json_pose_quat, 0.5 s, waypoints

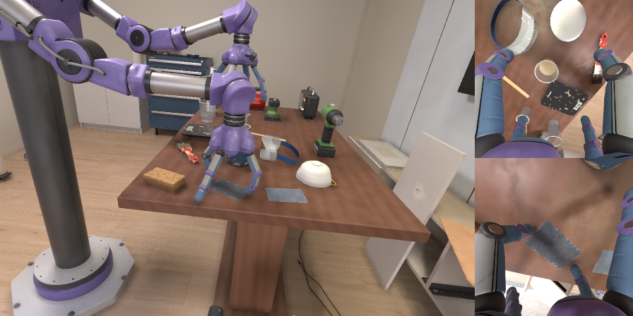R 731 -259 776, 0 0 -100, 86 -52 0, 117, tips 0 -69 179, 147 0 157, 0 68 179, -143 0 160. L 732 90 979, 0 0 -100, -36 -93 0, 195, tips 0 110 179, 110 0 179, 0 -110 179, -110 0 179. Camera 738 -948 1158, 2 92 -40, 100 2 8
{"right": {"position": [0.731, -0.259, 0.776], "rotation": [0.000, -0.870, -0.492, 0.000], "gripper": 0.117, "thumb": [0.000, -0.069, 0.179], "index": [0.147, 0.000, 0.157], "middle": [0.000, 0.068, 0.179], "ring": [-0.143, 0.000, 0.160]}, "left": {"position": [0.732, 0.090, 0.979], "rotation": [0.001, -0.983, 0.182, -0.001], "gripper": 0.195, "thumb": [0.000, 0.110, 0.179], "index": [0.110, 0.000, 0.179], "middle": [0.000, -0.110, 0.179], "ring": [-0.110, 0.000, 0.179]}}

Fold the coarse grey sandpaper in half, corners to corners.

{"right": {"position": [0.732, -0.259, 0.766], "gripper": 0.118, "ring": [-0.146, 0.000, 0.157]}}
